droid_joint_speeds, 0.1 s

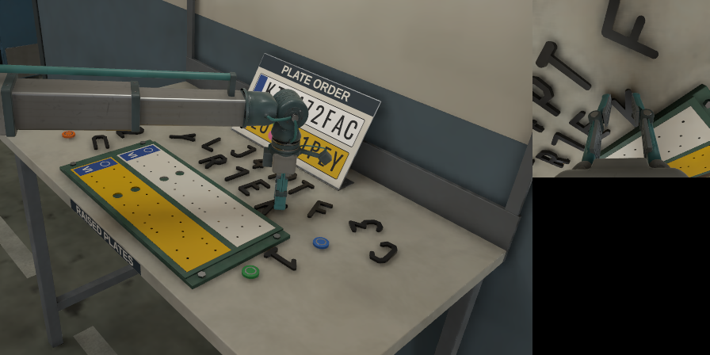R joints 29 87 204 193 0 -87 14, 797 -418 10, 0 0 -100, -69 -73 0, 32. Torso joints 663. Camera -6 -1157 710, 61 60 -51, 73 -68 7

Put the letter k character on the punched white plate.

[0.00, 0.11, -0.003, -0.003, 0.00, -0.12, -0.01, 1.00, 0.000]
